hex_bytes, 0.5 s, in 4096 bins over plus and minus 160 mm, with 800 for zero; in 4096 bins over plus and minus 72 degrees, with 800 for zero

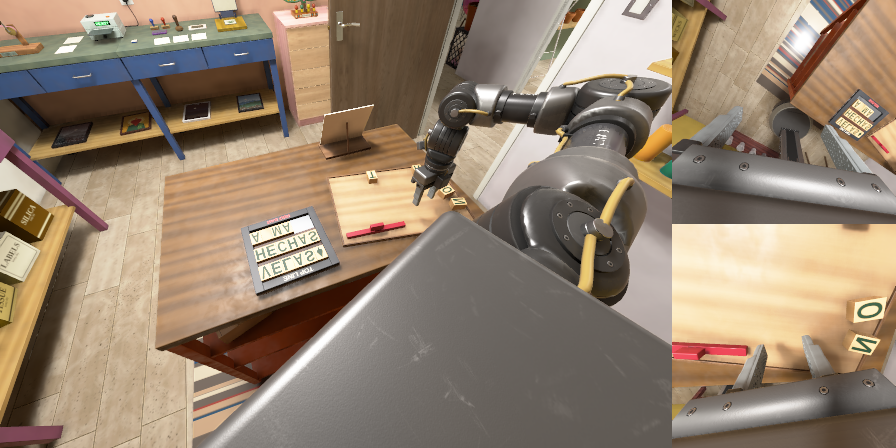R 265 555 531, 0 100 0, 86 0 50, 49. L -549 177 166, 0 100 1, 73 0 69, 110. Base. Head -43 53. Camera 1491, -1 79 61, 100 1 0

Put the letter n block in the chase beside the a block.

660D1F8767FC7F4A4E8CD800800800800800800000800800800800800
